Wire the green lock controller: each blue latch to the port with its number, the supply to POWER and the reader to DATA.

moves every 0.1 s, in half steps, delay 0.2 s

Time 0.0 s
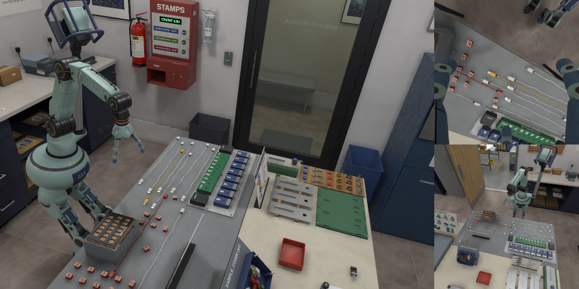C531 R411717569500600500528500596142t500418647i571541647m429541647e341639617

hold
B503502500
B509506500
B519511500
B528517500
B537523500
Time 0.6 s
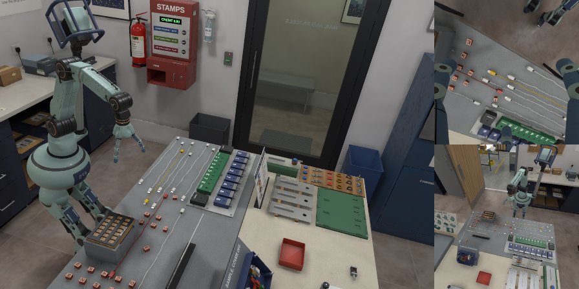C531 R413716569500600500528500596142t500418647i571541647m429541647e343639618

B544527500
B549531500
B552533501
B556535501
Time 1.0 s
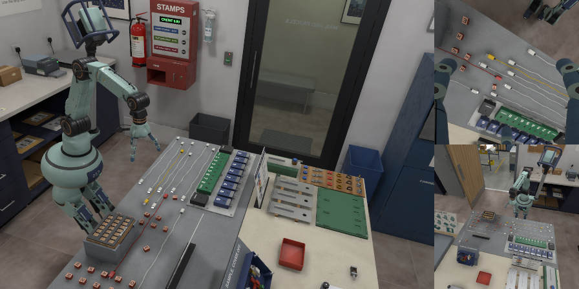C531 R436717575500600500528500596142t500418647i571541647m429541647e366639624

B557535500
B556534500
B554533500
B549530500
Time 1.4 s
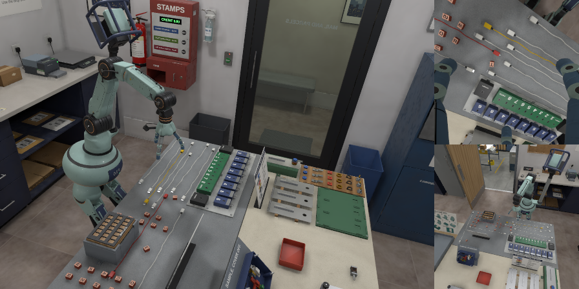C531 R461717582500600500528500596142t500418647i571541647m429541647e387639630

B544528500
B537523500
B529518500
B521513501
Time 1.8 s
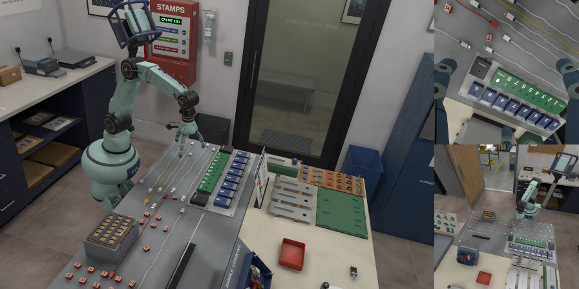C531 R487717590500600500528500596142t500418647i571541647m429541647e416639638

B511507501
hold
hold
hold
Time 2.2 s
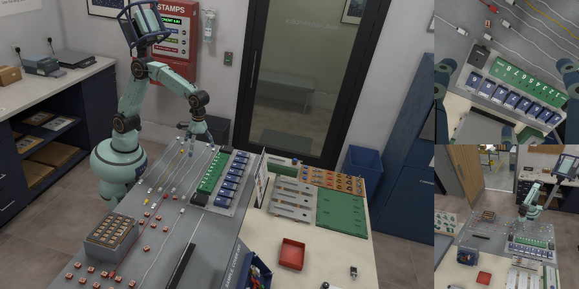C531 R494717592500600500528500596142t500418647i571541647m429541647e423639640

hold
hold
hold
hold
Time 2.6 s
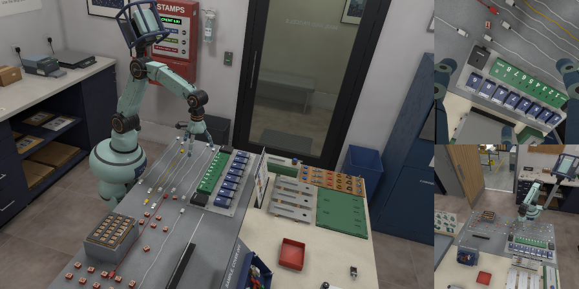C531 R493717592500600500528500596142t500418647i571541647m429541647e422639640

R499486506t500504500i496498500m504498500
R503476516504504499500t500512500i490494500m510494500
R504494546517518499500i490494500m510494500
R506524576531534500500t500510499i491495499m509495499
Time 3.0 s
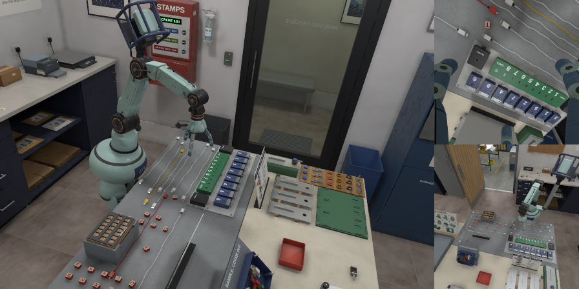C531 R493714593500600501529499596137t500423647i566538647m434538647e422639640

R506540586538544502500t500507500i491495500m509495500
R507542580541548505500t500505500i490495500m510495500
R506542573543550508500t500505500i490494500m510494500
R505540566543550514500t500506500i490494500m510494500
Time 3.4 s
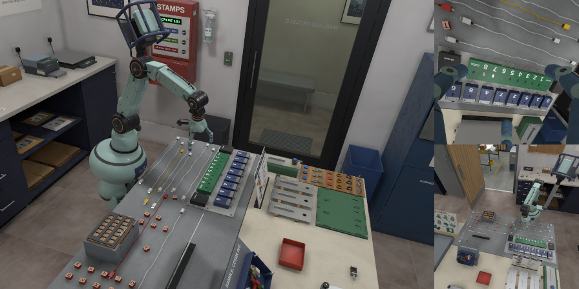C531 R495721611503597526556477580111t500435647i554531647m446531647e422639641

R504538561541550518500t500508500i490494500m510494500
R505536559541550521500t500508500i490494500m510494500
R504534554539552522500t500508500i490494500m510494500
R504534551537550526500t500508500i490494500m510494500
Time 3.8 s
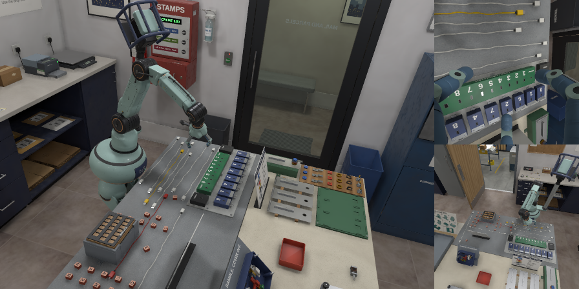C531 R496728625507585552583467544087t500443647i542524647m458524647e426641638

R504532551534548529500t500509500i489494500m511494500
R502532550534548532500t500511500i489494500m511494500
R502532550532546533500t500512500i489494500m511494500
R501532548532546536500t500512500i489494500m511494500
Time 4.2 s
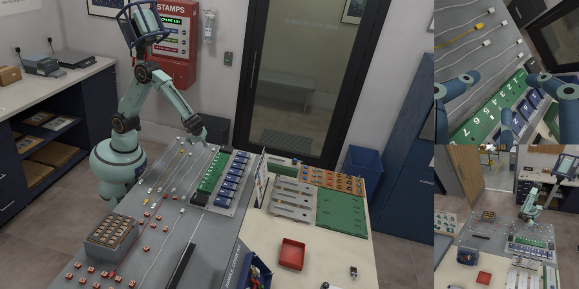C531 R497734635512573567597478507065t500452647i532518647m468518647e429643636

R503530547531546537500t500512500i495497500m505497500
R503530547529544538500t500513500i495497500m505497500
R501530548529544541500t500513500i497498500m503498500
R503530547529542541500t500505498i492495497m508495497
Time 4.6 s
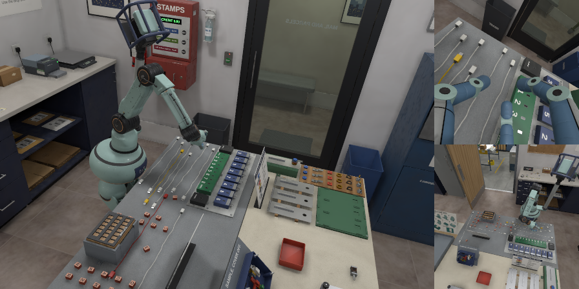C531 R498741646519560578595507471039t500468647i521513647m479513647e432645634

R503530547526542541500t500518491i475485485m525485485
R502532550526542544500t500508498i491495496m509495496
R502532550526542544500t500518493i482490489m518490489
R502532550524542545500t500493505i512508507m488508507
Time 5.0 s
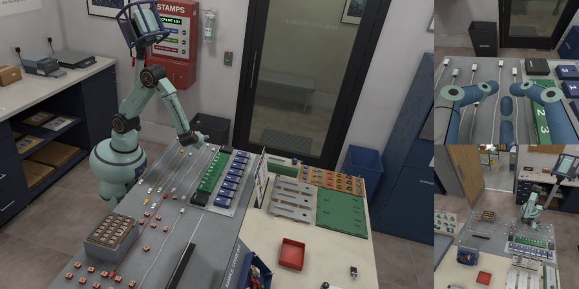C531 R499747657528550582574543448005t500484642i507503640m493503640e436647634

R504532551523540546500i512508506m488508506
R502534556523540546500
R505538559521540545500
R504540561521542545500
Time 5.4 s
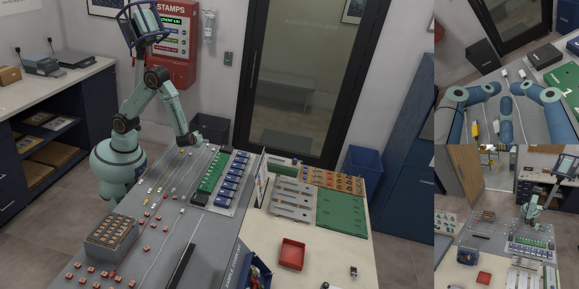C531 R500755670538546580530576442022t500480646i516509646m484509646e441649637

R504548564520542546500
R506554563519538544500
R508558553514528533500
R506558539507518520500
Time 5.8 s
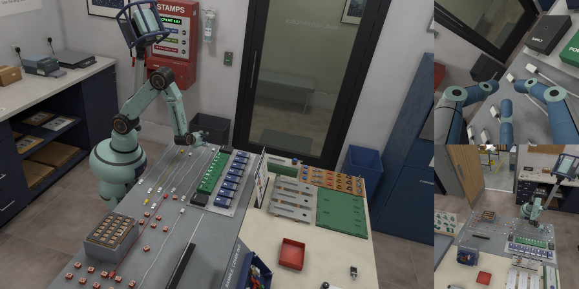C531 R502766683545548575485587453026t500479647i518510646m482510646e447653643

R504546523503510510500
R503532513
R501516504
hold
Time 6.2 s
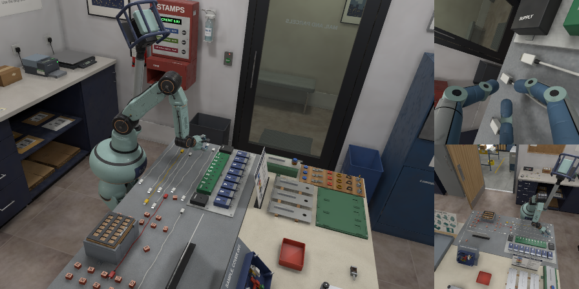C531 R503776689547550573472587458026t500479647i518510646m482510646e456660645

R500500500
hold
R503500503
R510502518
R515504534
